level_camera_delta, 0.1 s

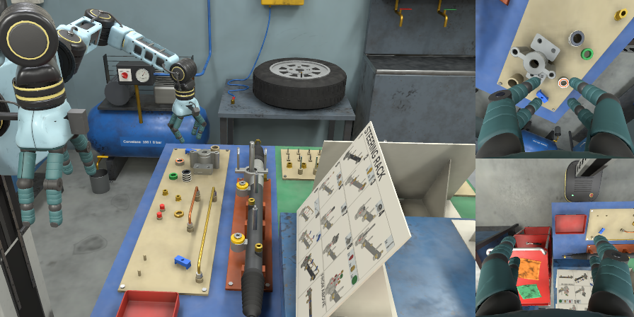R -253 346 549, 0 100 0, 6 0 100, 112, tips 19 -66 131, 19 66 131, -19 66 131, -19 -66 131. L -166 641 1353, 1 100 0, -88 1 -48, 41, tips 19 29 131, 19 -29 131, -19 -28 131, -19 29 131. Base. Camera 757, 0 47 88, 100 0 0

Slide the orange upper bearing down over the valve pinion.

R500500500 L463552526499503501500t500500500i500500500m500500500r500500500
